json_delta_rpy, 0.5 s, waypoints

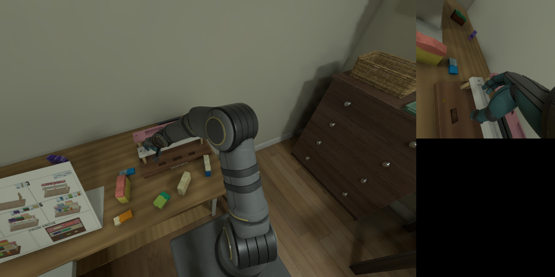R 549 151 117, 14 -3 -99, 81 58 10, 49, tips 12 9 105, 20 70 105, 5 70 105. Base. Camera 11 127 735, 61 -28 -74, -41 -91 0

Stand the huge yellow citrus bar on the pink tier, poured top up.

{"arm": {"position": {"x": -40.2, "y": 87.2, "z": -6.6}, "rotation": {"roll": 2.0, "pitch": -7.1, "yaw": 23.3}, "grip": 0.61, "thumb": {"thumb_x": 0.1, "thumb_y": 0.0, "thumb_z": 0.0}, "index": {"index_x": 0.0, "index_y": -0.2, "index_z": 0.0}, "middle": {"middle_x": 0.0, "middle_y": 0.2, "middle_z": 0.0}}, "base": {"forward": 0.0, "left": -0.2, "turn_left": 0.0}}
